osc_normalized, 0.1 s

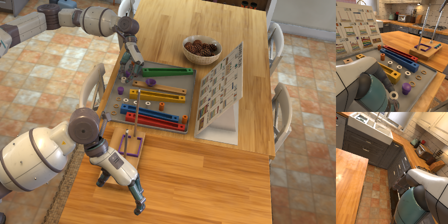R 777 -553 288, 0 0 -100, 87 -50 0, 119, tips 21 -14 152, 30 130 154, 6 130 155. L 715 321 47, -33 -47 -82, -82 57 0, 7, tips 22 -38 153, 24 -77 155, 8 -55 85. Base. Camera 816 -1385 1345, 6 75 -65, 99 3 12

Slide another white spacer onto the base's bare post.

[0.000, 0.000, 0.000, 0.000, 0.000, 0.000, -1.00, 0.000, 0.000, 0.000, 0.000, 0.000, 0.000, 0.000, 0.000, 0.000, 0.021, -0.090, 0.100, -0.001, 0.000, 0.030, 1.00, 0.000, 0.000, 0.000, 0.000, 0.000, 0.000, 0.000, 0.000, 0.000, 0.000, 0.000, 0.000]
